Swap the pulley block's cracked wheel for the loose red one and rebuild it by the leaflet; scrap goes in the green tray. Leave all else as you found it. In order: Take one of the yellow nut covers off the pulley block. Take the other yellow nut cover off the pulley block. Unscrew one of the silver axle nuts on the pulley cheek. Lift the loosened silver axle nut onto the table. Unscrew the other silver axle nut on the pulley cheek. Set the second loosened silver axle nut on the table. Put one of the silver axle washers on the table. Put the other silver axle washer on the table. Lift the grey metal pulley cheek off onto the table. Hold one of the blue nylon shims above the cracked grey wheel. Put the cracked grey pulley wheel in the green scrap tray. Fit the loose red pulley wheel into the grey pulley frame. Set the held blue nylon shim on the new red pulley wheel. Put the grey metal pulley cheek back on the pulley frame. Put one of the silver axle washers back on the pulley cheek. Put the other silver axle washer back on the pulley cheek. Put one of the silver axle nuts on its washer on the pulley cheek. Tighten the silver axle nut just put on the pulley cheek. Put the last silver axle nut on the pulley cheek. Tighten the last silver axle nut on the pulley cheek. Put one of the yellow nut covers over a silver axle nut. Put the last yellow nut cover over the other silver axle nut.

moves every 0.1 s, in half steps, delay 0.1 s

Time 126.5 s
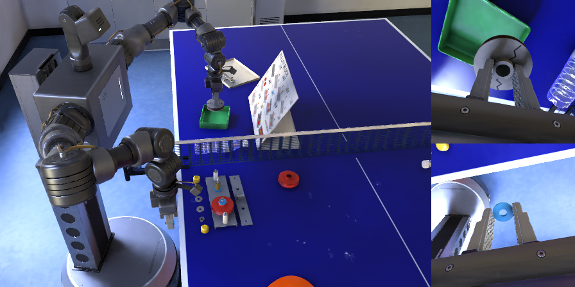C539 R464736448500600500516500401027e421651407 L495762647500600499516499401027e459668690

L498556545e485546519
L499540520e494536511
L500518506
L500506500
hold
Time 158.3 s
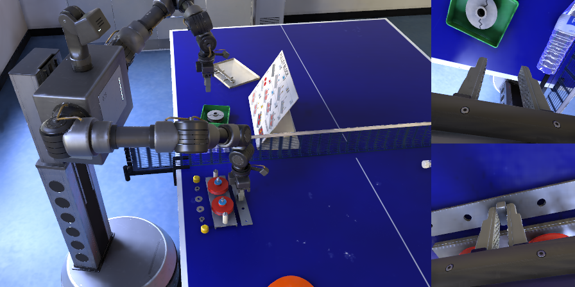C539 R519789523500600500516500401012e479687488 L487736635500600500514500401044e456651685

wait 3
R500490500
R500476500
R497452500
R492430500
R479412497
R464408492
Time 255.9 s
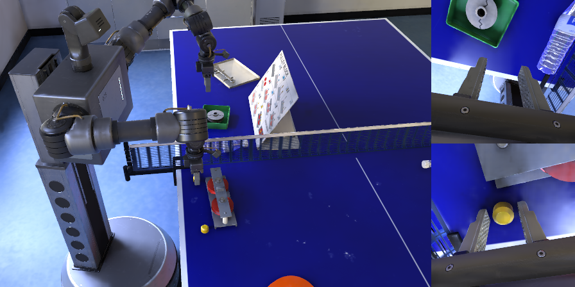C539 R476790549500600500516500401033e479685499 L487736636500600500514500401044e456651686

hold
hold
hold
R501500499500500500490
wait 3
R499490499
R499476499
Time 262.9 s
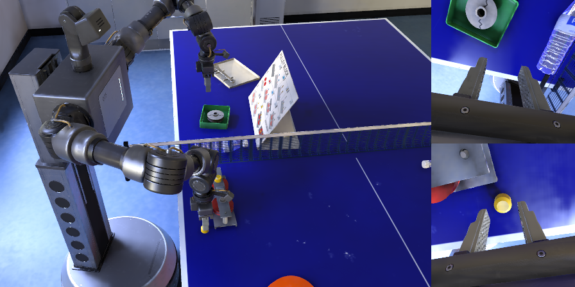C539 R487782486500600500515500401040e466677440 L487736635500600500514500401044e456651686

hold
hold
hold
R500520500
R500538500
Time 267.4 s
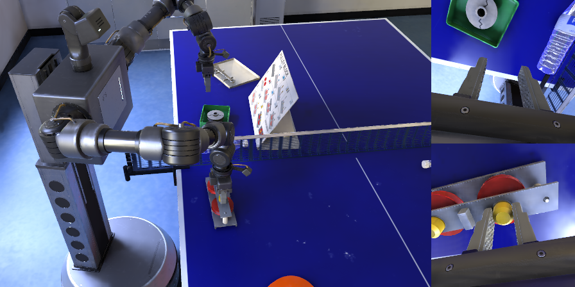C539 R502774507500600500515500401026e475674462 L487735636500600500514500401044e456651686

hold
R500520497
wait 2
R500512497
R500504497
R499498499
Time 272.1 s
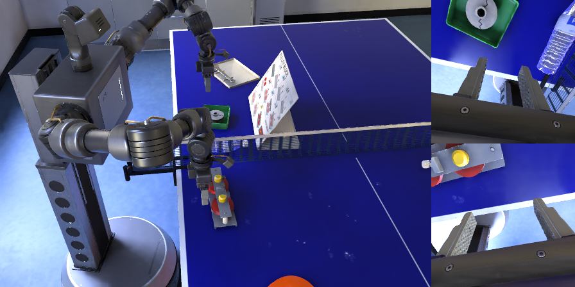C539 R486748489500600500515500401080e460654439 L487736635500600500514500401044e456651686

done
